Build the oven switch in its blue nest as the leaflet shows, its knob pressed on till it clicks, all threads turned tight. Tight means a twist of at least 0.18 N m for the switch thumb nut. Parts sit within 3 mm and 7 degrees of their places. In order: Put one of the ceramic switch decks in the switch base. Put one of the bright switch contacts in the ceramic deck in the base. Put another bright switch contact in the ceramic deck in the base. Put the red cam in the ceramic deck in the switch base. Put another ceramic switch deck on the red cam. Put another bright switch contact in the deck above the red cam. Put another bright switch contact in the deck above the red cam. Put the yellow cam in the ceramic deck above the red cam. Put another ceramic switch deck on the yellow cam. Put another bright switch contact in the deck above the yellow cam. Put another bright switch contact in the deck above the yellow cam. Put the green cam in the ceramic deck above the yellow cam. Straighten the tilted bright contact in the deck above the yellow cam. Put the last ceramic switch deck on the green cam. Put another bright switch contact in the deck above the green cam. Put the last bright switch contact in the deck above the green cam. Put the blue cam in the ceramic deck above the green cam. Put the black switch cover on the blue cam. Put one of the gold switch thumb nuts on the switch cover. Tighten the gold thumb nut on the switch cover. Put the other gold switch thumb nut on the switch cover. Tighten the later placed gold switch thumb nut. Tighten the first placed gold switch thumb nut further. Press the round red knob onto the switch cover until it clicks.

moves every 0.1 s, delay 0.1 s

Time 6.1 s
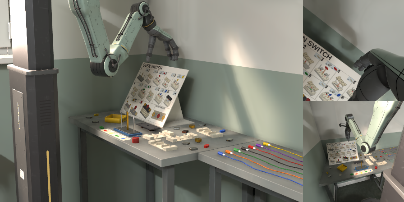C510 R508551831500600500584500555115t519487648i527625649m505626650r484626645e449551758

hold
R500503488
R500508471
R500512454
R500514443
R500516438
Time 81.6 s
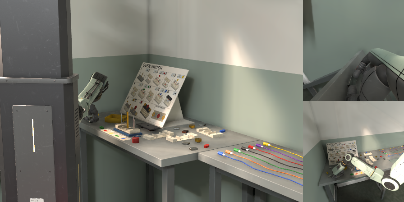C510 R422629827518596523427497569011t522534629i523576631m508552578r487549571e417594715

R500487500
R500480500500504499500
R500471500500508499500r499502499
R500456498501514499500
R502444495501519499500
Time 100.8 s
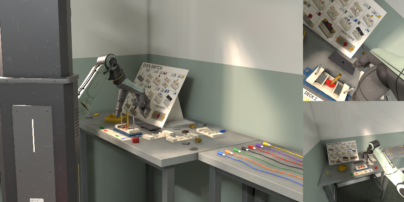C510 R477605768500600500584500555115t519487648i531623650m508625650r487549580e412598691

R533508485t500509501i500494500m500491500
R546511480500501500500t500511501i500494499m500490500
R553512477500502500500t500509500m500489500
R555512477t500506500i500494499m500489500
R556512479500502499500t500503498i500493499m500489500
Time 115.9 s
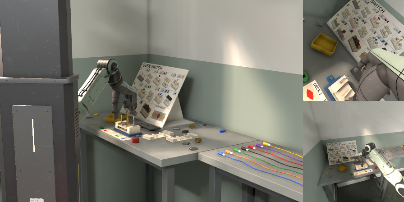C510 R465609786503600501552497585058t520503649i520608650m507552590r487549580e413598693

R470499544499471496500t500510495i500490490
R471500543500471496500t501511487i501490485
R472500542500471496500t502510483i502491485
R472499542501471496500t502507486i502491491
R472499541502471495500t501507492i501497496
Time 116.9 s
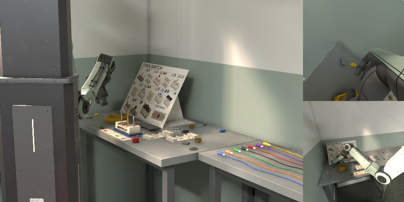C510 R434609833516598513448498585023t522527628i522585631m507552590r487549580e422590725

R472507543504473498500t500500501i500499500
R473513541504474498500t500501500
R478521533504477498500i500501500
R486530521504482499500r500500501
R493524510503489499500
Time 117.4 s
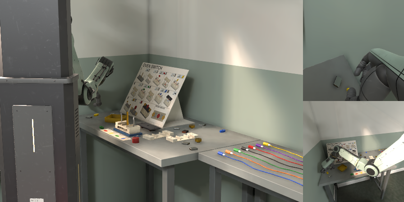C510 R420617854512596525415497552020t522529629i523584630m507552590r487549579e423579745

R498510503502495500500
hold
hold
R499506497
R497511495
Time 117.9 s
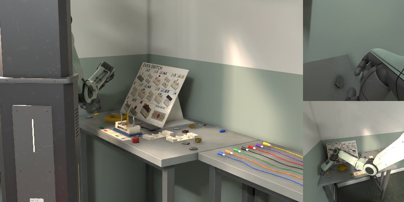C510 R418621855510595528411496546021t522529628i523585630m507552590r487549580e423578747

R496513493500499500500
R496512493
R498512496
R500511499
R500508499
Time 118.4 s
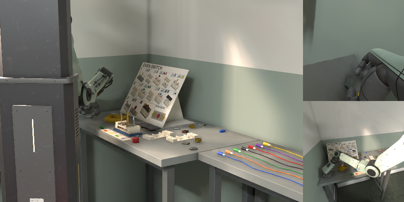C510 R417628852510595528411496545021t522529628i523585630m507552590r487549580e422580744

R500504500
hold
R500500500
Rt500501500i500498500
Rt500505500i500495500
hold
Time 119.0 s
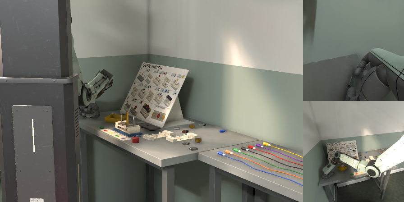C510 R417630852510596528411496545019t522529628i523584630m507552590r487549580e422580743

Ri500495500
Ri500495500
Rt500501500i500495500
Rt500502500i500495500
Rt501500500i500499500
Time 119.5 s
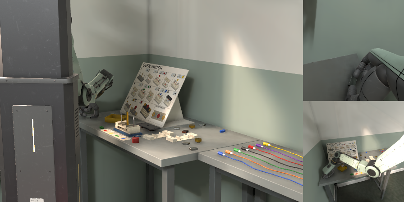C510 R417630852510596528411496545011t522534629i523576631m508552589r487549580e422580743

Rt500501499i500498499m500501499r500500499
Rt501502499i501497498m500500497r500500496
Rm500500496
Rt500504499i501495498m500500496r500500496
Rm501500496r500500497
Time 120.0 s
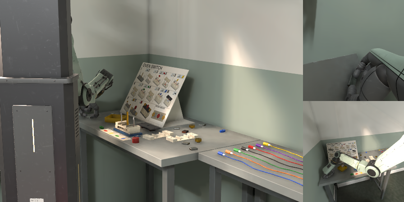C510 R417630852510596528411496545011t523534629i524576631m508552586r487549576e422580743

Rm501500496r500500497
Rm500500496r500500497
R500500500m500500496r500501497
R500497500
R500493500m500501497r500501497
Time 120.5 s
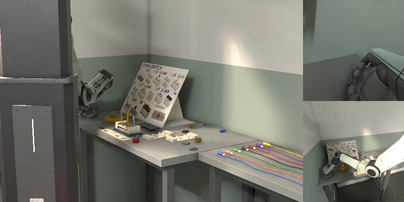C510 R417630852510596528411496545011t522534629i524576631m508552579r487549571e422580743

R500490500
R500487500500501500500t500503499i500496499r500501498
R500480500500504500500t500502499i500497499m500500501r500501501
R501471499501508499500m500500503r500500502
R504460495501513499500m500500504r500499503
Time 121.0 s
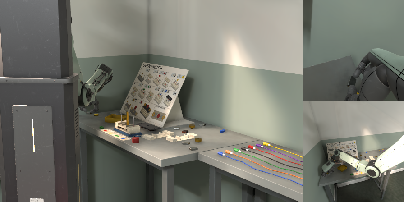C510 R417621852512595528413496549011t522534629i523576631m508553578r487551569e422580743

R508451491501518499500
R516449483501522499500i501496498
R524453476501524498500t500503498
R533462470501526498500t500504498i501495498m500500498r500501499
R539473464501527498500m500500497r500501498
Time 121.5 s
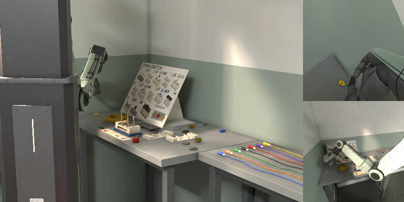C510 R426596843524594524437496578011t522534629i524576631m508553581r487550572e420584737

R542484460501528497500m500500497r500501497
R543492460500529497500m500501497r500501497
R543497460499529497500
R543500460499528496500
R542502459499528496500
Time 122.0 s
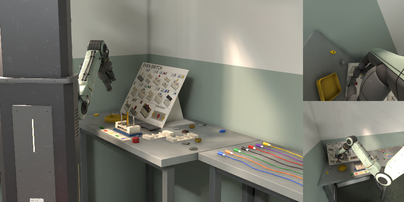C510 R450589821536593509485496599011t522534629i524576631m508554576r487552568e420590725

R540502457498529496500
R537501453498529496500
R533500451498529496500
R527502447498529497500
R521504442497528497500
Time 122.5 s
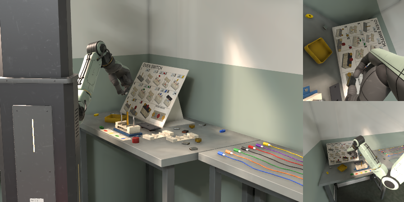C510 R470589796540591487538496592012t522534629i524576631m508554576r487552568e419594714

R515516445497527497500
R510532452497526497500
R507545466496524498500
R505551481496521498500
R502546492497515499500
